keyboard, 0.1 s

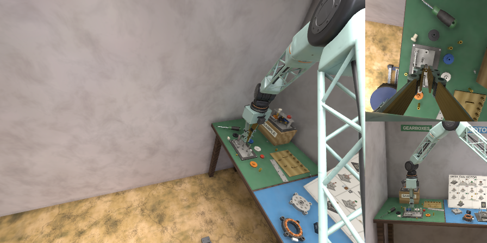R 423 685 661, 0 100 0, 97 0 25, 10. Camera 1598, 0 63 77, 100 0 0

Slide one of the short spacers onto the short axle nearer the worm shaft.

> f8 x10
